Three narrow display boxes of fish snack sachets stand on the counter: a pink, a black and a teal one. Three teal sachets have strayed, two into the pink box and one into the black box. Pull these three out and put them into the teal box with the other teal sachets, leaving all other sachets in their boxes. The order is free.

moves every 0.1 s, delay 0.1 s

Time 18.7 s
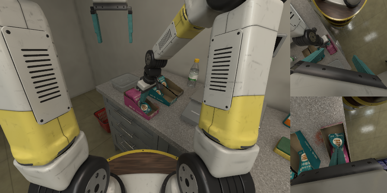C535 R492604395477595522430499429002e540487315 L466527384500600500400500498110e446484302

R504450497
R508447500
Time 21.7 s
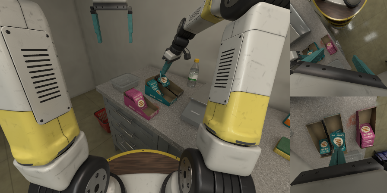C535 R527585429471591528431500428002e554497325 L470532386500600500400500498110e451489303

hold
hold
R499505499501498501500
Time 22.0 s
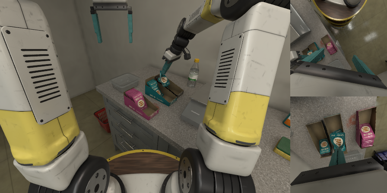C535 R527585429471591528431500428002e554497325 L470532386500600500400500498110e451489303

R499513500502495502500
R499522500503491504500
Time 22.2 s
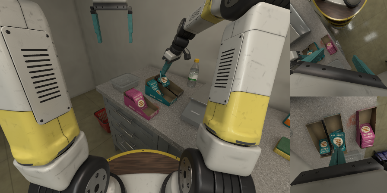C535 R527587429469591528432500426002e555498326 L470531386500600500400500498110e451489303

R499528500504488505500
R498532502504489505500
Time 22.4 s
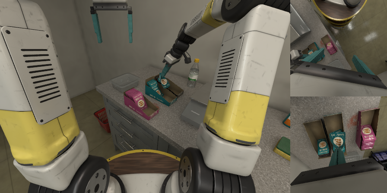C535 R527592429464589528438500421002e559500329 L470532386500600500400500498110e451489303

R497534502503492504500
R495533503501495502500
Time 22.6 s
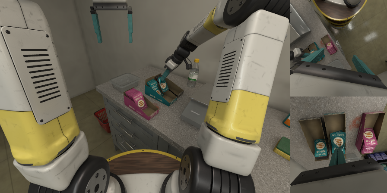C535 R526600430459587527445499417002e562503333 L470532386500600500400500498110e451489303

R493527505
R491518506
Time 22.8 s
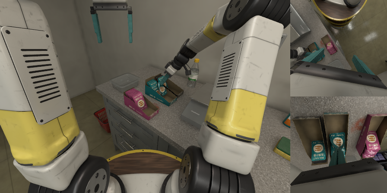C535 R525607431457586526447499415002e563506337 L470532386500600500400500498110e451488303

R492509506501501499540
R495503503501501499540
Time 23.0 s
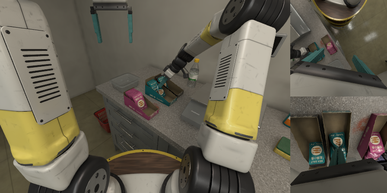C535 R523610432457587526447499415002e562508338 L470532386500600500400500498110e451488303

R498500500500500500540
R500499499500500500540
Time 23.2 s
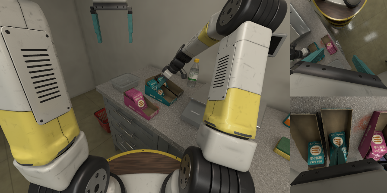C535 R518606432458587527447500415005e557503337 L466527384500600500400500498110e446484302

R500499500500500500540
R500499499500500500540
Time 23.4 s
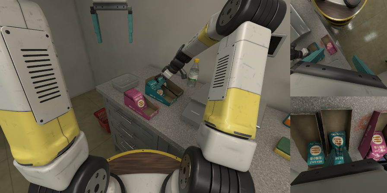C535 R522611433458587527447500415042e562508339 L470531386500600500400500498110e451488303

R500499499500500500537
hold
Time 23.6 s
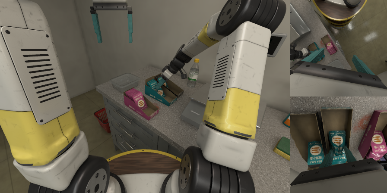C535 R523611433458587526447500415045e562508339 L470532386500600500400500498110e451488303

hold
hold
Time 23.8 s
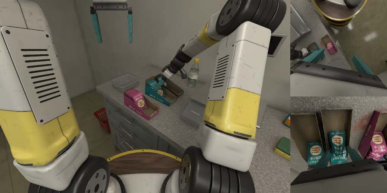C535 R522611433458587526447500415079e562508339 L470531386500600500400500498110e451488303

hold
hold
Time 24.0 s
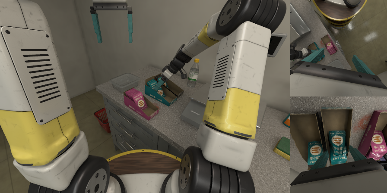C535 R523611433458587526447500415079e562508339 L470532386500600500400500498110e451488303

hold
hold
